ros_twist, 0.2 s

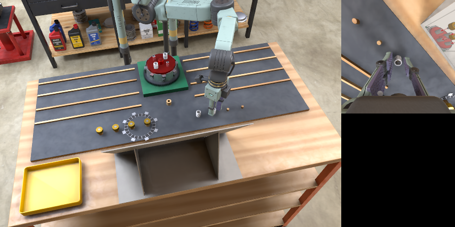R 774 165 42, 0 0 -100, 71 -70 0, 27. Base. Camera 1438 -110 926, -60 10 -79, 20 98 -3

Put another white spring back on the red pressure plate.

twist: {linear: {x: 0.000, y: 0.000, z: 0.000}, angular: {x: 0.00, y: 0.00, z: 0.00}}
gripper: {position: 0.012}
cmd_vel: {linear: {x: 0.000, y: 0.000}, angular: {z: 0.00}}
